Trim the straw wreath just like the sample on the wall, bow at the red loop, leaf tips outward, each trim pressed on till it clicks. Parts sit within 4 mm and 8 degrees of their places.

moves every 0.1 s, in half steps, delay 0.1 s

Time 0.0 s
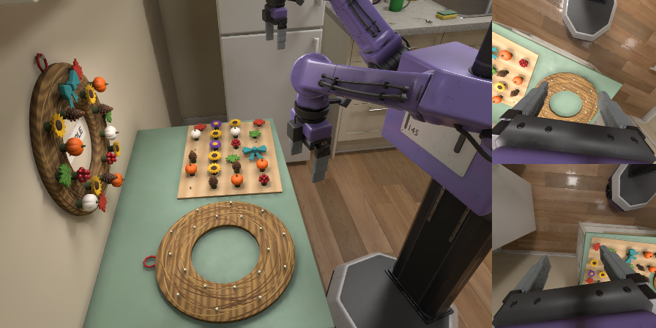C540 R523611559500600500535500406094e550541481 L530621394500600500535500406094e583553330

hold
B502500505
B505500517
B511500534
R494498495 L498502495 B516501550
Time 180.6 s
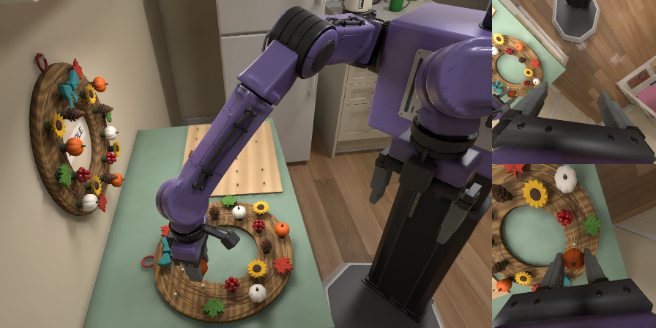C540 R468657351500600500484500401037e522547384 L558594331500600500568500426094e631524293

hold
R497534501
R497564501501500498500
R498574504
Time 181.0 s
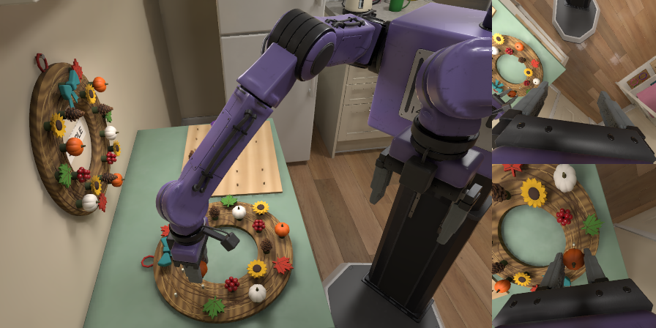C540 R468660351500600500484500401037e521548384 L558594331500600500568500426094e631524293

R497558501
R498542499
R501532498
R502526501
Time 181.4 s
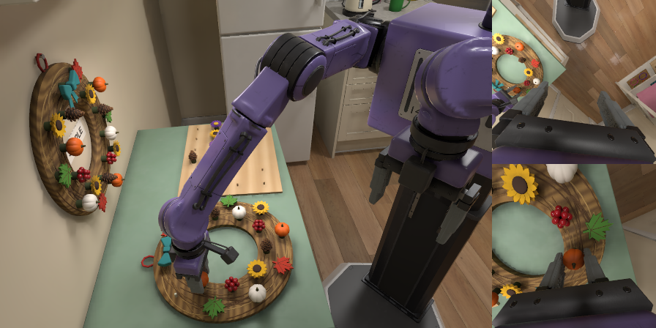C540 R467669351501600501484501401037e519557384 L558594331500600500568500426094e631524293

hold
R500510500
hold
hold
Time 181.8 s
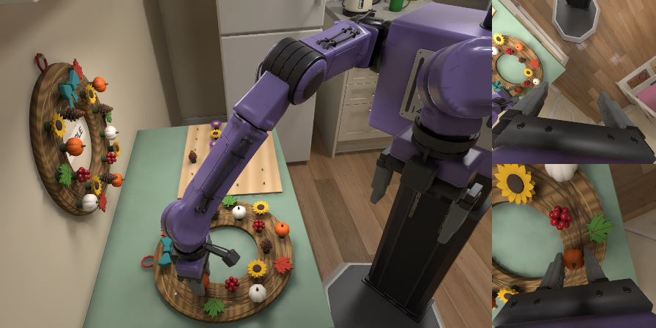C540 R468671351500600501484501401037e518559384 L558594331500600500568500426094e631524293

hold
R500502500
R500496500
R500494500
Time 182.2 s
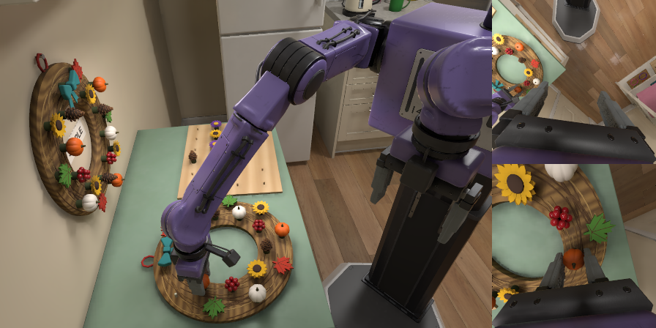C540 R468671351500600501484501401037e518559384 L558594331500600500568500426094e631524293

hold
hold
hold
hold
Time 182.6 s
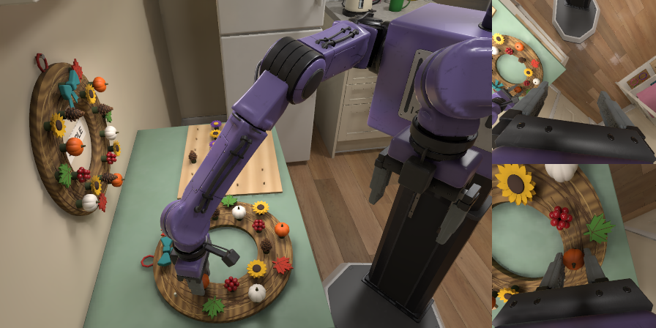C540 R468671351501600501483501401037e519558384 L557594331500600500568500426094e631524293

hold
R500498500500500500515
R502500501
hold
R502502501
